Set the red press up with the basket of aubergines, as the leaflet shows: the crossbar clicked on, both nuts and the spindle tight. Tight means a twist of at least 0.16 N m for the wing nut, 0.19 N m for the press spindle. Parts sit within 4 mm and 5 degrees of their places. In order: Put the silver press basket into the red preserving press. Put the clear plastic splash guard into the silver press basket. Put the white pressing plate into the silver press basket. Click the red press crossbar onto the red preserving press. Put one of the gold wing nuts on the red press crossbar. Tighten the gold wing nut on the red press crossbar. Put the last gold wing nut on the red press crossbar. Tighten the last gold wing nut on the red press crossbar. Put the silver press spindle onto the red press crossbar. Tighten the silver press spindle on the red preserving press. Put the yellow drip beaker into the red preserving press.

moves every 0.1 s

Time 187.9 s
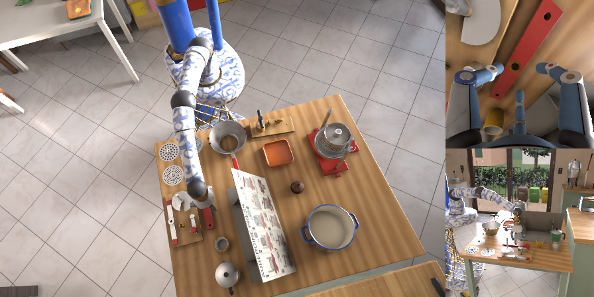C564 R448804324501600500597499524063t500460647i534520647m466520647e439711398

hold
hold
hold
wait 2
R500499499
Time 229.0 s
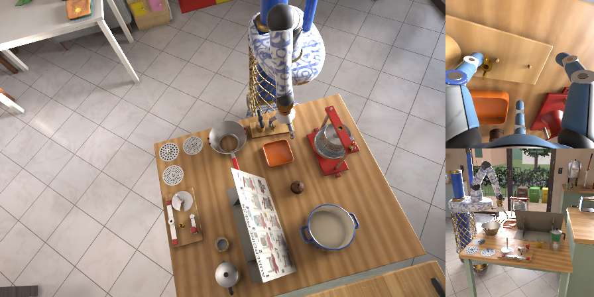C564 R544806422510599501598490485130t500427647i563537647m437536646e530669450

R499487501
R497481503
R498480502
R499486501
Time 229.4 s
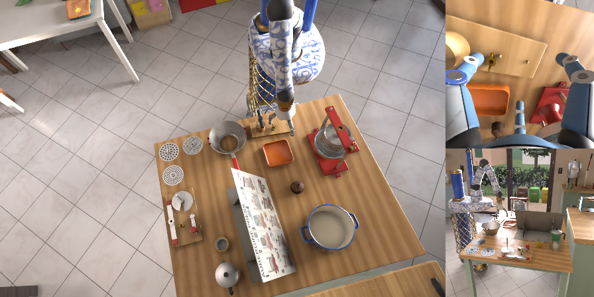C564 R544799423510599501598490485130t500427647i563537647m437536646e530664456

R500493500
R500498500
hold
hold
R500498500500502500500t500507500i496497500m505497501
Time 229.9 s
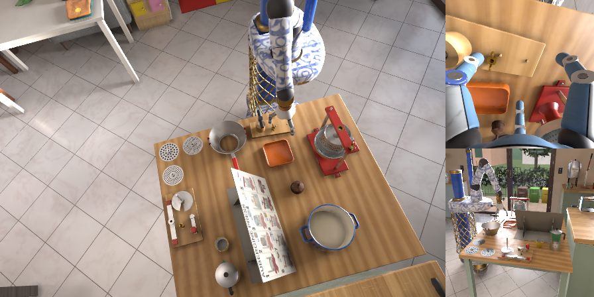C564 R544798423510599501598490485129t500427647i563537647m437536646e530663457

R500495500500505501500t500512500i491495500m510494501
R499492500501508501500t500512500i491494500m510494500
R498491500501510501500i491494500m509495500
R494491499501514502500t500504500i491494500m509495500
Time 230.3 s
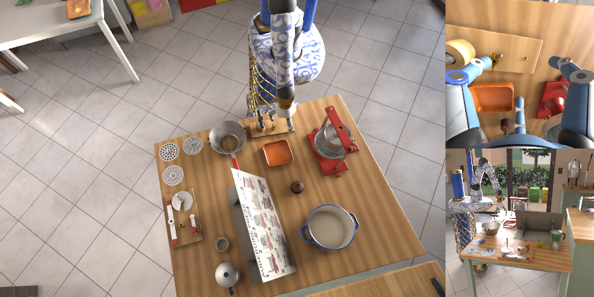C564 R543795423509600501596491472103t500440647i552530647m449530647e531661459

R491493499501516503500t500503500i490495500m510494500
R489498499501517503500t500505500i490495500m510494500
R488503499501518503500t500507500i490495500m510494500
R488507499501518503500t500508500i490494500m510494500
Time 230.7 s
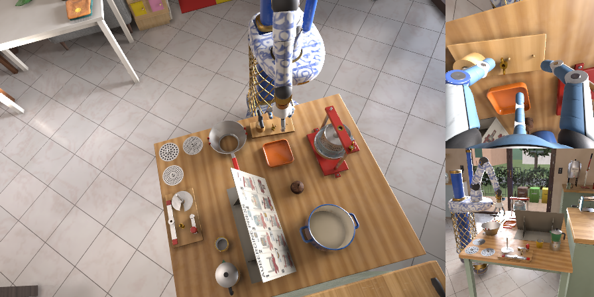C564 R538795423506600500585495448081t500447647i540523647m461523647e534660460

R489507500501518503500t500508500i490494500m510494500
R489507500500518503500t500508500i489494500m511494500
R489508500500517502500t500511500i489494500m511494500
R489508500500517502500t500512500i489493500m510494500
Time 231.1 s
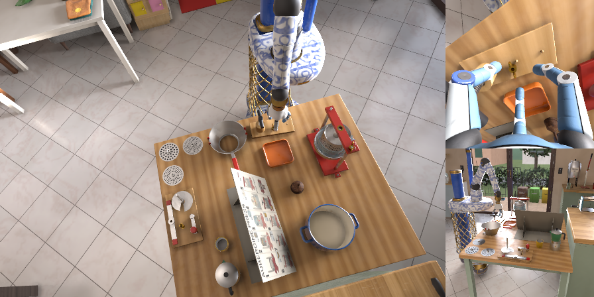C564 R534798422503600500571498430058t500456647i529517647m472516647e536662457

R490507499500515502500t500513500i495497500m505497500
R491506499500511502500t500513499i496497499m504498499
R493505500500508502500t500503499i495497499m505497499
R496503500500505501500t500506498i489493496m511494496
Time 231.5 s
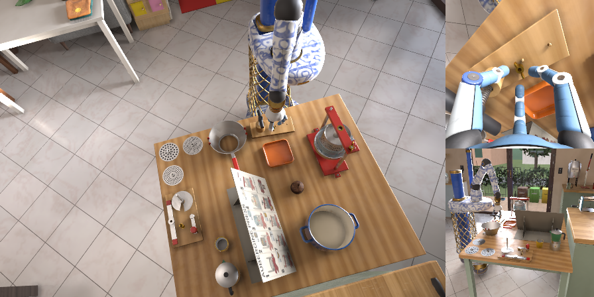C564 R530801422500600500557500418036t500470646i521512646m479512646e536664454

R498501500500503501500t500504500i499500500m501500500
Rt500506499i496498498m504498498
R499500500500501500500t500499501i505503502m495503502
Rt500500501
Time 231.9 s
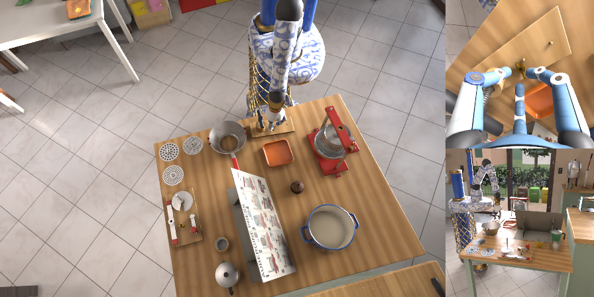C564 R529801422500600500555500416030t500474646i519511646m482511646e537664454

Rt500500501
R500501500
R501508500
R501515499
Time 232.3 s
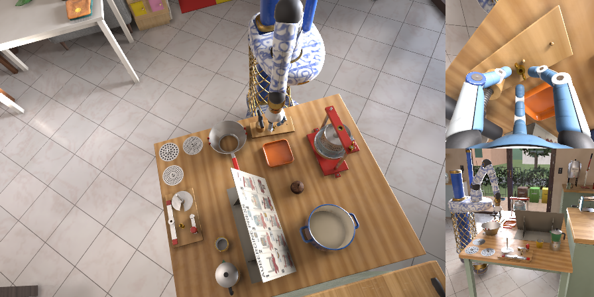C564 R529802422500600500555500416034t500475647i521512647m479512647e536665453

R500518499
R500517500t500503500i497498500m503498500
R500511501t500509500i492496500m505497500
R500505500t500508500i495497500
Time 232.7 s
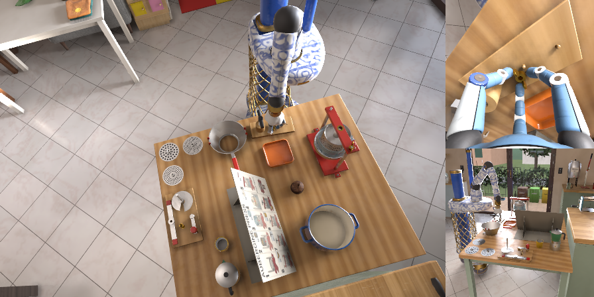C564 R529809422500600500555500416024t500481647i517510647m482511647e536670448

Ri495497500m505497500
Rt500504500i496498500m505497500
Rt500503499i496498498m503498498
Rt500509496i489493494m510494494
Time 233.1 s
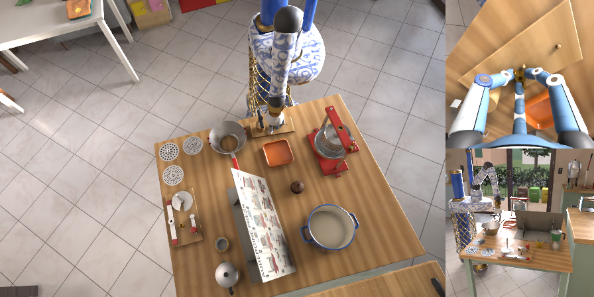C564 R529809422500600500555500416017t500484647i515509647m486508647e535670448

Rt500514493i482489489m516491490
R500500500t500515492i481488487m518491489
R500499500
R500492500t500513493
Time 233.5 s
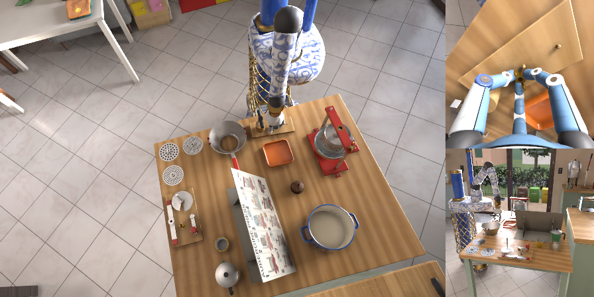C564 R529809422500600500555500416012t500487645i513507645m487507645e536670448

R500483500i482490489
R500471501498500500500
R500462501497500501500
R502454500496500501500
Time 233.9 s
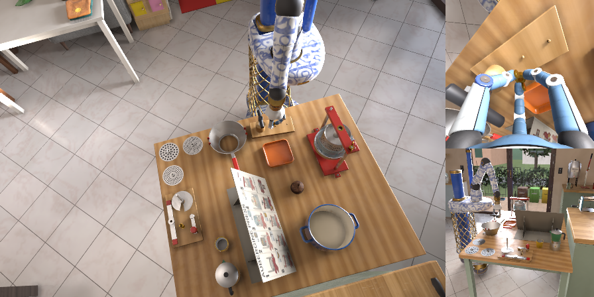C564 R529795422499600496555497416013t500487645i513507646m487507645e537662456

R505450499496500501500
R508450499496500501500
R513451497495500501500
R520453496494500501500m518493490
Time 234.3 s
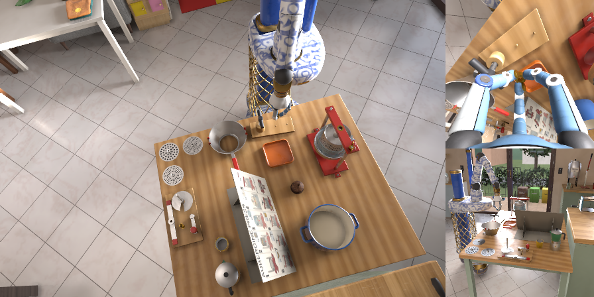C564 R534774421498599489555492417013t500487645i513507646m487507645e543649475

R526455495494500500500
R531460494493500499500
R535464493493500498500
R539469492496500498500
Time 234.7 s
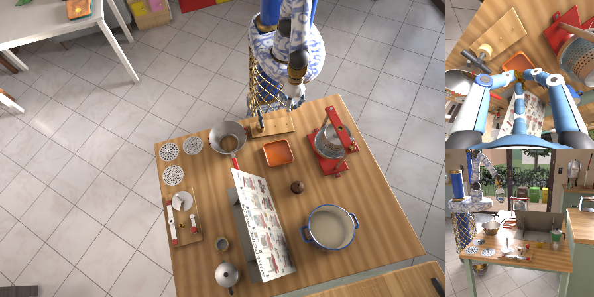C564 R548757419499598479555483418013t500487645i513507646m487507645e549644492

R542472491500500497500
R543476490502499497500
R544478490503499497500
R546479490506500498500
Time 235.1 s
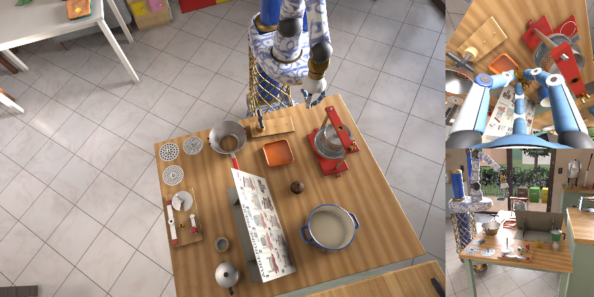C564 R567747415502598482555484418013t500487645i513507646m487507645e552643494

R545480490508500499500
R540484491509500501500
R533489492510500502500
R525499494508500502500
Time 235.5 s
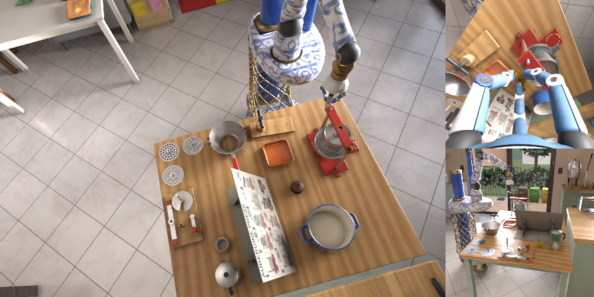C564 R583741412500600496555497416013t500487645i513507646m487507645e555646485

R517508496506500501500i481490489m518494491
R508512498
R503512499
R500507500
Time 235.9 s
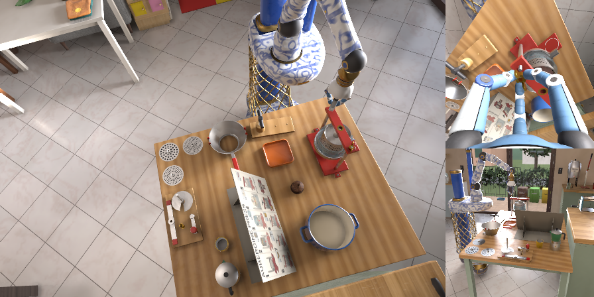C564 R586745411500600500555500416013t500488645i513508646m487508645e557648478

hold
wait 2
R500500500
hold
R500500501501500498500
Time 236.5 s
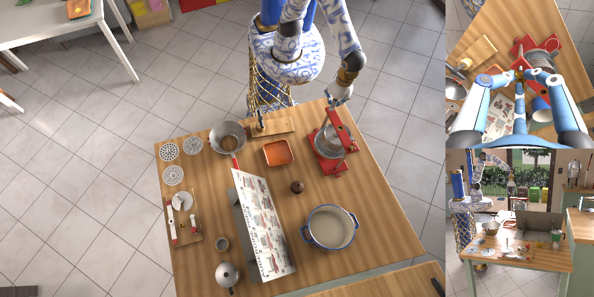C564 R586746411500600500555500416013t500488645i513508646m487508645e557648478

R500501502501500497500
R500503502
R500504501
R500505500i480490488m519494490
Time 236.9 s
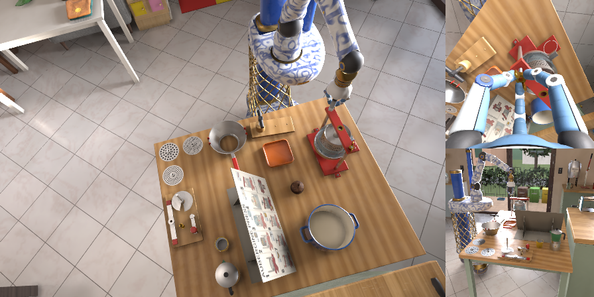C564 R587747412503600501555499416013t500488645i513508646m487508645e557648478

R500506500
R500505500
R500505500
R500505501
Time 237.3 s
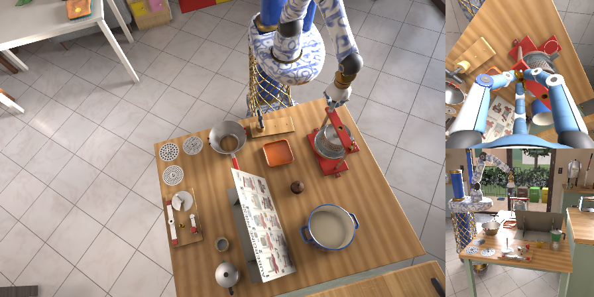C564 R587749412503600501555499416013t500488645i513508646m487508645e557648477

R500506501
R500505500
R500505500
R500505500
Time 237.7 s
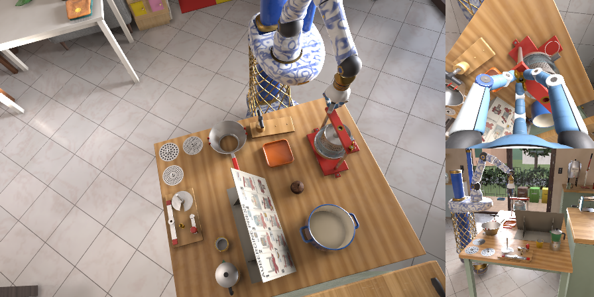C564 R586751412503600501554499416012t500488645i513508646m487508645e557649476

R500500500
R500499500
hold
hold
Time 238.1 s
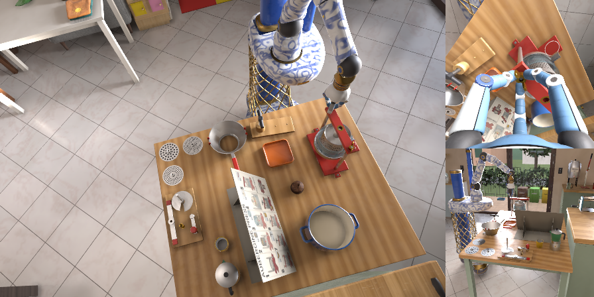C564 R586751412503600501555499416014t500487646i514509646m487508646e557649476

Ri479490487
hold
Rt500509495i483492490m515495492
Rt500504499i493497497m506498498
R500499500t500499500i501500500m499500500
Rt500499500i501500500m499501500
Rt500498500i501500500m499501500
R502499496i501501500m499501500
R504499492t500494500i504502500m496503500
R505499490500500501500t500486500i509505500m489507500
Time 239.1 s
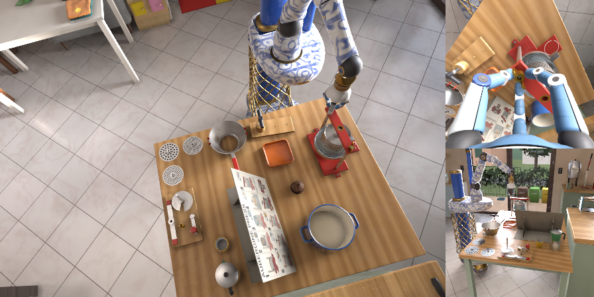C564 R587751411503600501554499416022t500481647i516510647m483509646e558649475

R506500489t500481499i513507500m482512500
R506500489t500477498i516509500m481512500
R505499489499500501500t500474497i516509500m483509500
R504499490t500483500i517509500m486508501
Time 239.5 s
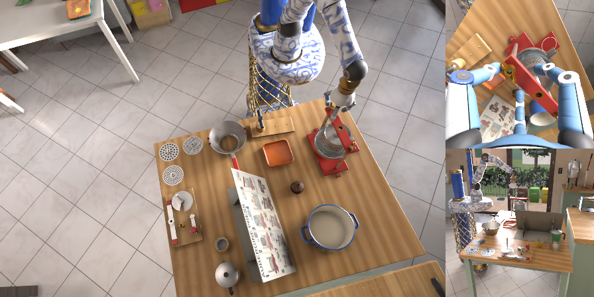C564 R589751406501600501554500416068t500454645i533519647m464521646e559651471

R505499491t500488501i516509500m486508500
R505499491t500490502i517509500m485508500
R505500491500500501500t500492501i512507500m490506500
R503500493
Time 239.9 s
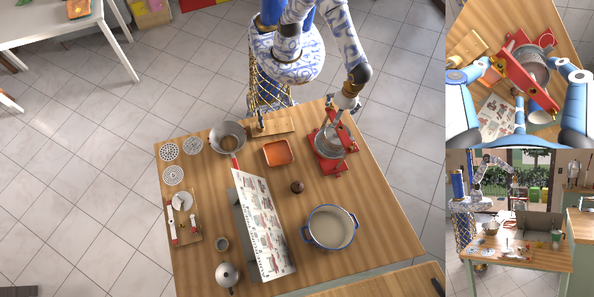C564 R592750402500600500555500416105t500439647i552530647m447530647e561653468

Rm498501500
hold
hold
R509499504
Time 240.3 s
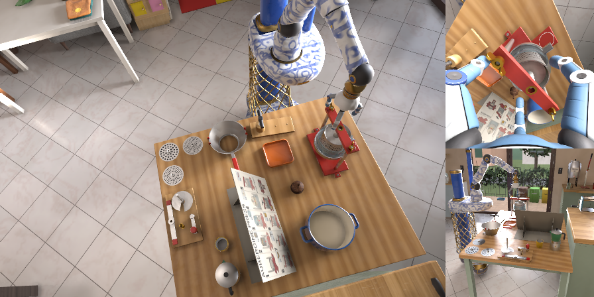C564 R592750401500600500555500416110t500437647i554531647m446531647e561654467

R518499507
R521499500
R520500490
R511501480
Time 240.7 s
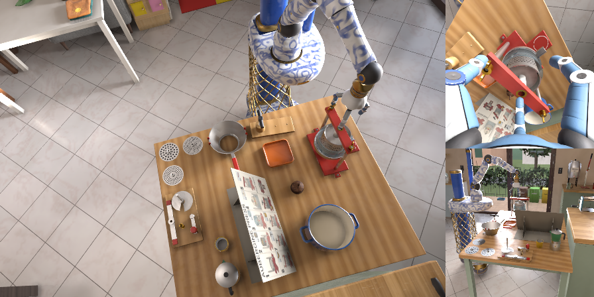C564 R599750401500600500555501416112t500434646i554531647m446531647e564655466

R499501477t500504501
R487500482t500505501
R477500489t500505501
R476500502
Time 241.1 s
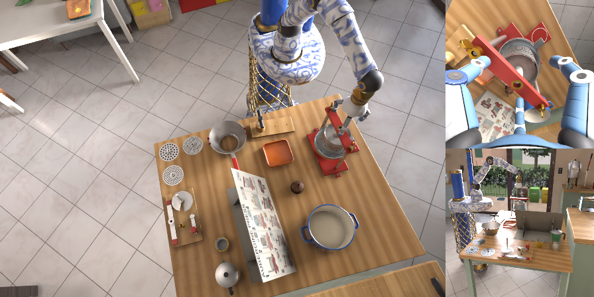C564 R596750394500600501554501416108t500439647i554531647m446531647e564658461

R479500513
R490500521
R501500523t500496499
R513500519t500495499
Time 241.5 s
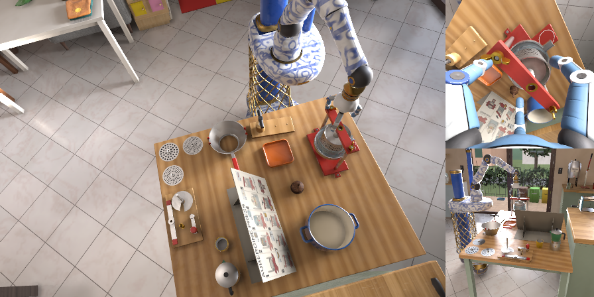C564 R591751401500600500555500416107t500441647i554531647m446531647e561654467

R521499511500500500500t500495499
R524500498t500496499
R520500486
R509501479
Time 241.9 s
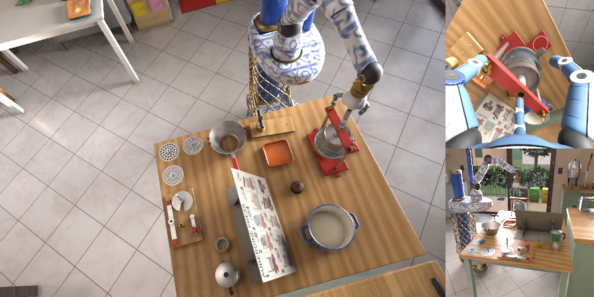C564 R599751402500600500555500416112t500433646i554531647m446531647e564655465

R497500477t500504501
R486500482
R476500489t500506501
R475500503
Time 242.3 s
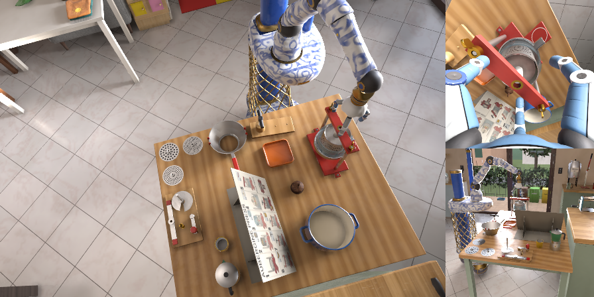C564 R596751394500600500554500416109t500438647i554531647m446531647e563658461

R480500514
R491500521
R502500523t500497500
R514500518t500496500
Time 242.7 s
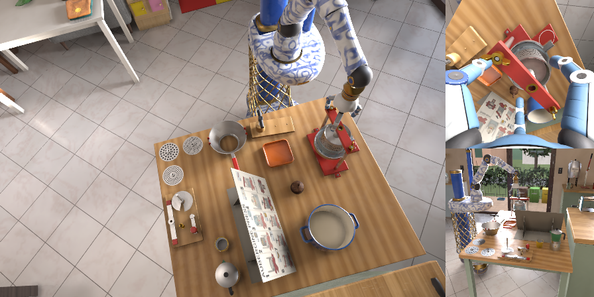C564 R591751401500600500555500416107t500440647i554531647m446531647e561654467

R522500510t500495500
R523500496
R519500485
R508500479
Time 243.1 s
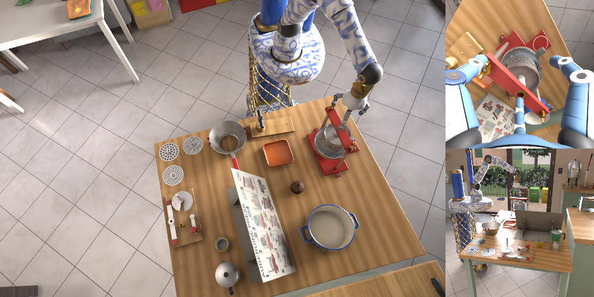C564 R600751401500600500555500416113t500433646i554531647m445531647e564656465

R496500477t500504500
R485500482t500505500
R475500490t500506500
R475500504t500503500
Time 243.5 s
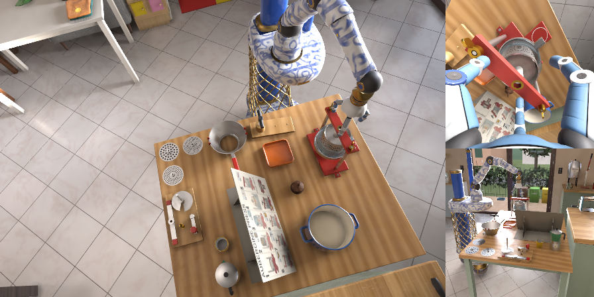C564 R597751394500600500554500416110t500437646i554531647m445531647e563658461

R480500515
R493500522t500497500
R504500523t500496500
R515500517t500495500
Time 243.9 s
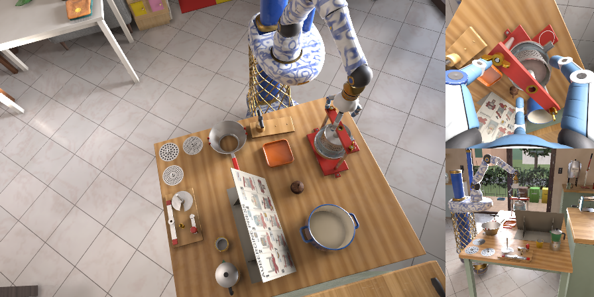C564 R592751401500600500555500416108t500440647i554531647m445531647e561654468

R522499507t500495500
R523500495
R518500485
R507501478t500502500
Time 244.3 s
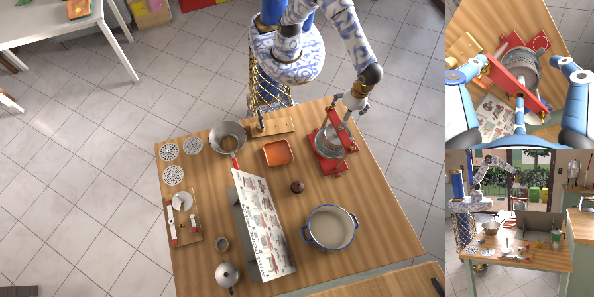C564 R600751401500600500555500416113t500432646i554531647m445531647e564656465

R495501477t500504500
R484500483t500506501
R475500491t500505501
R476500505
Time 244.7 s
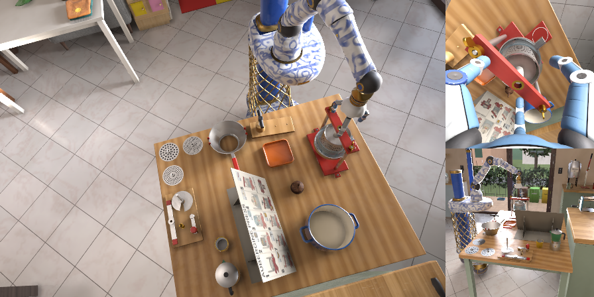C564 R595751394500600500554500416109t500439647i554531647m445531647e563658461

R482500515
R491499513t500498499
R496500505t500496499
R499500501
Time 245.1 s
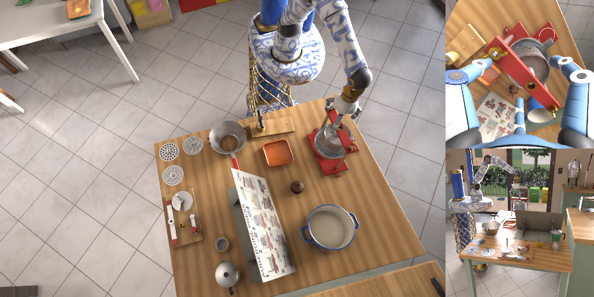C564 R590751398500600500555500416108t500440647i554531647m445531647e561655465

Rt500496500
Rt500496500
R500500504
R501500508t500496499
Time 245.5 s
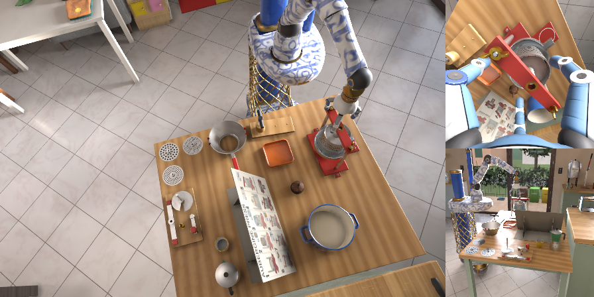C564 R590752398500600500555500416109t500438647i554531647m445531647e561655465

R502499509
R503499508
R505500508
R506500507
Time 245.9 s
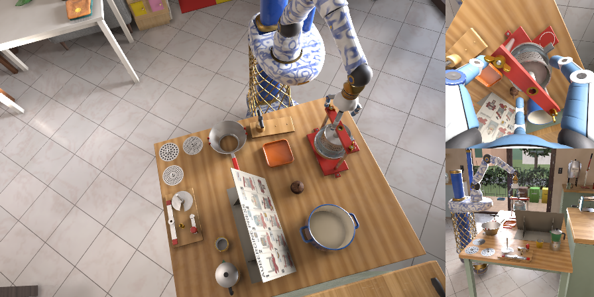C564 R592751402500600500555500416111t500436646i554531647m445531647e561654468

R507499506
R509500505
R511500504t500499500
R512500503
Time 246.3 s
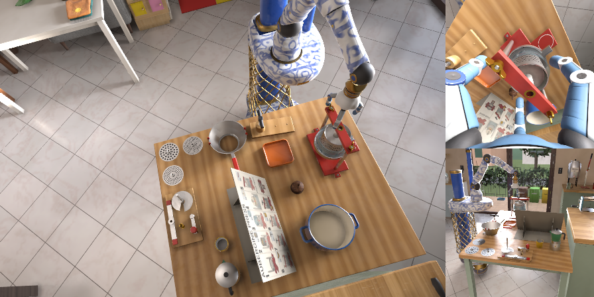C564 R593752403500600500556500417111t500435646i554531647m445531647e562653468

R510500503
Rt500502501
Rt500503501
Rt500504501
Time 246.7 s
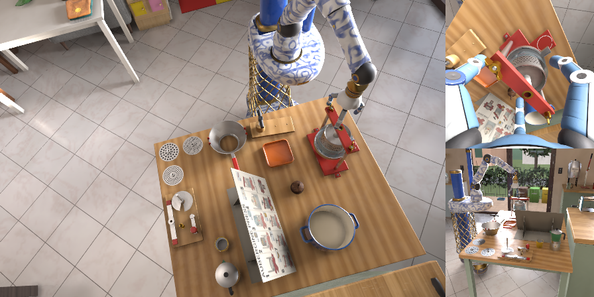C564 R595751403500600500557500418112t500434646i554531647m445531647e562654468

R505500503
R500500501500505499500t500505501
R495498500500506499500
R495492500t500505500
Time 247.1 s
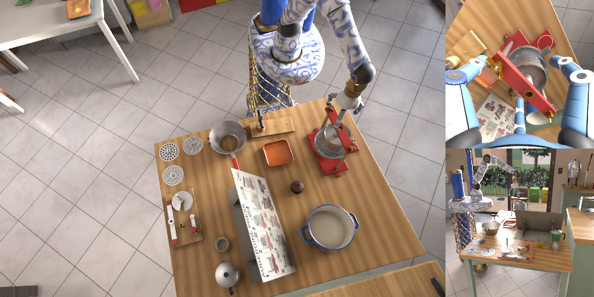C564 R594751403500600500555500416110t500436647i554531647m445531647e562653468

R498484500500504500500t500501500i498499500m502499500
R498474500499504499500t500499500i494496500m507496500
R496470501497504499500t500498500i490495500m510494500
R490477503495505498500i490495500m510494500
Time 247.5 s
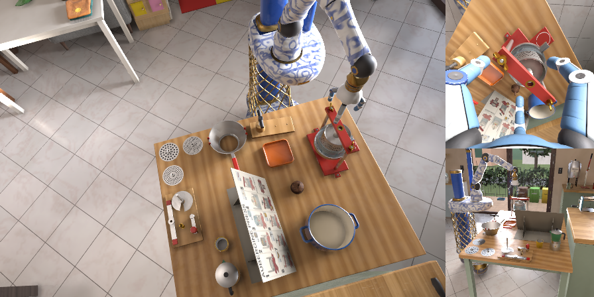C564 R593743403501600499551498414104t500437647i551529647m449529647e560650473

R483488505492506497500i490494500m510494500
R473500508490507496500i490494500m510494500
R465508511489509496500i490494500m510494500
R461512512489511496500t500502500m506496500
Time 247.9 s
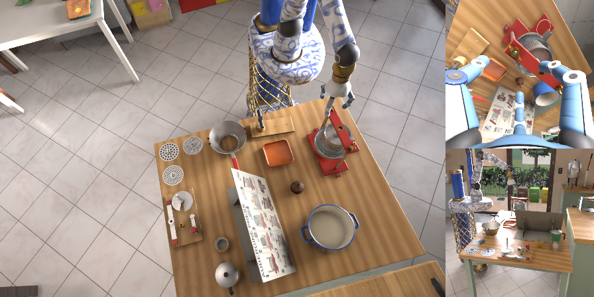C564 R582741406506598484540483410084t500436647i537521647m463521647e555645486

R460514513489513497500t500512500i495497499m505497499
R459515513490514498500t500507500i498499500m502499500
R457515513491514498500t500509500i497498500m504498500
R454515513495515499500t500510499
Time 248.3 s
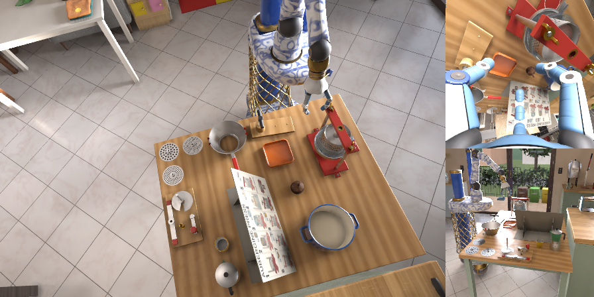C564 R564747410505594468521467408071t500445647i533519647m468518647e551643497

R454516513500516500500t500512500m502499500
R456515511506516500500t500512500
R458514510510515500500t500512500
R459514510511514499500t500505499i492496498m507496498
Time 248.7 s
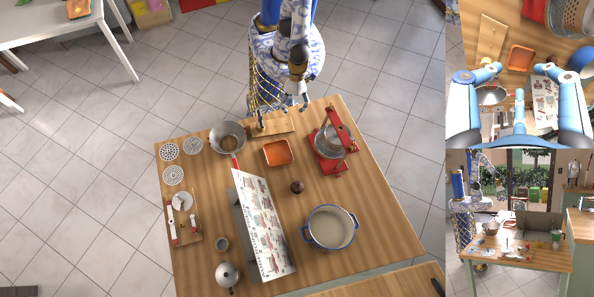C564 R544753415499596473499473404057t500460647i531518647m470517647e549643496

R458514510511515499500t500502500i499500500m501500500
R457515511511515499500t500502500i499499500m501499500
R456518511510515499500i503502501m497502501
R459526510509514498500
